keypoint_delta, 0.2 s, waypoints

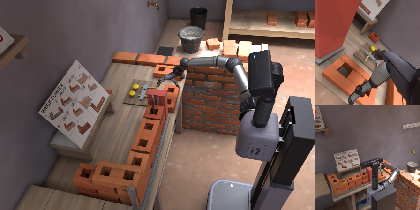R -7 1203 1303, -5 98 -19, -98 -1 20, 81, tips 13 -28 91, 17 107 92, 3 108 93, -10 108 90. Base. Camera 1344, -5 72 69, 100 7 0

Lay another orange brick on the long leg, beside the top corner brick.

R506551511497500495499500500t500500500i500500500m500500499r500500500 B500500500
